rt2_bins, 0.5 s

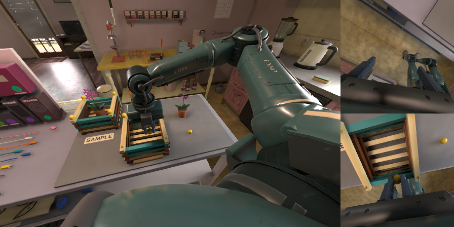R 381 -120 165, 0 0 -100, -30 -95 0, 19. L 297 358 190, -1 0 -100, -1 -100 0, 110. Base. Head -31 43. Camera 100 -43 513, 62 -38 -68, -52 -85 0

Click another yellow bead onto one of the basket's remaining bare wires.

0 135 206 134 127 128 126 255 128 128 128 128 128 128 0 128 128 128 128 128
